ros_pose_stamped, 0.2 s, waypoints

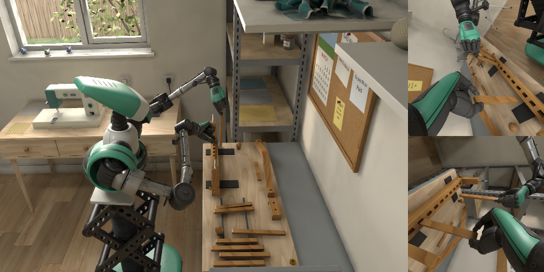R 442 155 257, 75 -2 -66, 3 100 0, 8, tips 14 29 125, 16 61 126, 7 44 68, -10 42 60, -22 40 55. L 481 365 304, 33 0 -94, -1 100 0, 8, tips 16 -29 125, 16 -60 126, 7 -44 67, -10 -41 60, -22 -40 54. Base. Camera 425 -1316 1185, -2 85 -52, 100 0 -3
right_pose: {position: {x: 0.4415, y: 0.1553, z: 0.2574}, orientation: {x: 0.015, y: 0.910, z: -0.005, w: 0.413}}
right_gripper: {position: 0.0080}
right_thumb: {thumb_x: 0.0144, thumb_y: 0.0294, thumb_z: 0.1247}
right_index: {index_x: 0.0155, index_y: 0.0605, index_z: 0.1258}
right_middle: {middle_x: 0.0069, middle_y: 0.0444, middle_z: 0.0676}
right_ring: {ring_x: -0.0102, ring_y: 0.0419, ring_z: 0.0598}
right_little: {little_x: -0.0217, little_y: 0.0404, little_z: 0.0545}
left_pose: {position: {x: 0.4806, y: 0.3655, z: 0.3036}, orientation: {x: -0.003, y: 0.986, z: 0.001, w: 0.168}}
left_gripper: {position: 0.0078}
left_thumb: {thumb_x: 0.0160, thumb_y: -0.0290, thumb_z: 0.1248}
left_index: {index_x: 0.0156, index_y: -0.0601, index_z: 0.1256}
left_middle: {middle_x: 0.0067, middle_y: -0.0435, middle_z: 0.0673}
left_ring: {ring_x: -0.0103, ring_y: -0.0411, ring_z: 0.0600}
left_little: {little_x: -0.0220, little_y: -0.0400, little_z: 0.0542}
base: {forward: 0.0000, left: 0.0000, turn_left: 0.000}

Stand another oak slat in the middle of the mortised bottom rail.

right_pose: {position: {x: 0.4403, y: 0.1553, z: 0.2540}, orientation: {x: 0.015, y: 0.910, z: -0.005, w: 0.413}}
right_gripper: {position: 0.0000}
right_thumb: {thumb_x: 0.0154, thumb_y: 0.0347, thumb_z: 0.1232}
right_index: {index_x: 0.0158, index_y: 0.0547, index_z: 0.1241}
right_ring: {ring_x: -0.0103, ring_y: 0.0418, ring_z: 0.0597}
right_little: {little_x: -0.0213, little_y: 0.0404, little_z: 0.0548}
left_pose: {position: {x: 0.4805, y: 0.3654, z: 0.3038}, orientation: {x: -0.003, y: 0.986, z: 0.001, w: 0.168}}
left_gripper: {position: 0.0000}
left_thumb: {thumb_x: 0.0165, thumb_y: -0.0344, thumb_z: 0.1235}
left_index: {index_x: 0.0158, index_y: -0.0552, index_z: 0.1247}
left_middle: {middle_x: 0.0067, middle_y: -0.0435, middle_z: 0.0674}
left_ring: {ring_x: -0.0105, ring_y: -0.0411, ring_z: 0.0601}
left_little: {little_x: -0.0216, little_y: -0.0400, little_z: 0.0542}
base: {forward: -0.0001, left: 0.0001, turn_left: 0.000}
